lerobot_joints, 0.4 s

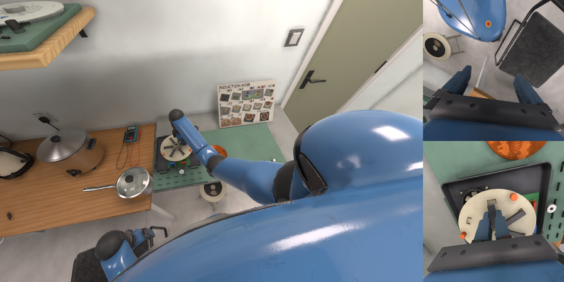R joints -12 32 71 0 -104 -61, 610 -102 898, -1 0 -100, -96 28 0, 14. L joints 13 -34 137 0 -103 -2, 221 249 861, 0 0 -100, -20 98 0, 94. Torso joints 705. Base. Camera 95 -31 1620, 51 -26 -82, -45 -89 0
{"right_j1.pos": -12.1, "right_j2.pos": 32.4, "right_j3.pos": 71.2, "right_j4.pos": -0.2, "right_j5.pos": -104.0, "right_j6.pos": -61.4, "right_grip.pos": 15, "left_j1.pos": 13.1, "left_j2.pos": -34.1, "left_j3.pos": 137.3, "left_j4.pos": 0.1, "left_j5.pos": -103.3, "left_j6.pos": -1.7, "left_grip.pos": 100, "t1.pos": 705.2, "forward.pos": 0.0, "left.pos": 0.0, "turn_left.pos": 0.0}

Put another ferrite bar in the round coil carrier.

{"right_j1.pos": -12.0, "right_j2.pos": 32.3, "right_j3.pos": 71.1, "right_j4.pos": 0.1, "right_j5.pos": -103.6, "right_j6.pos": -61.5, "right_grip.pos": 0, "left_j1.pos": 13.2, "left_j2.pos": -34.1, "left_j3.pos": 137.3, "left_j4.pos": 0.1, "left_j5.pos": -103.3, "left_j6.pos": -1.8, "left_grip.pos": 100, "t1.pos": 705.2, "forward.pos": -0.2, "left.pos": 0.0, "turn_left.pos": 0.0}
